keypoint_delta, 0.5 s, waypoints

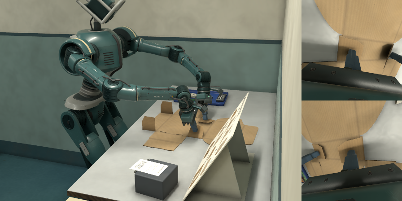R 187 666 1483, 30 92 26, -33 36 -88, 0. L 259 678 1643, 1 92 -39, -44 -34 -83, 0. Base. Camera 699, -1 33 94, 100 3 0

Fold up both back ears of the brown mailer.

R504517507499501499499501499 L500506500498499496502502504 B500500500
